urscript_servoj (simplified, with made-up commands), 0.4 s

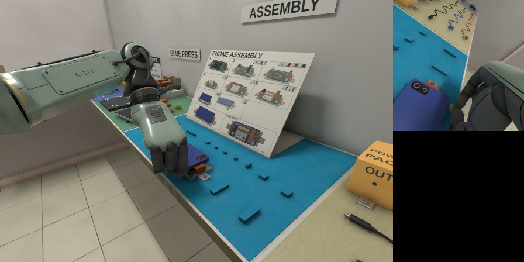R joints -35 2 95 -36 -111 107, 440 109 24, 0 0 -100, 16 -99 0, 0, tips 23 44 130, 25 67 130, 8 54 76, -13 52 67. Torso joints 782. Camera 374 -263 301, 29 86 -43, 94 -34 -4
servoj([-0.6173, 0.0281, 1.6652, -0.6205, -1.9365, 1.8706])
rq_move(255)
set_thumb([0.023, 0.044, 0.130])
set_index([0.025, 0.067, 0.130])
set_middle([0.008, 0.054, 0.076])
set_ring([-0.013, 0.052, 0.067])
set_torso([0.782])

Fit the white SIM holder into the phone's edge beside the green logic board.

servoj([-0.5792, 0.0234, 1.6930, -0.5595, -1.9221, 1.8617])
set_thumb([0.025, 0.050, 0.127])
set_index([0.026, 0.062, 0.128])
set_middle([0.008, 0.054, 0.077])
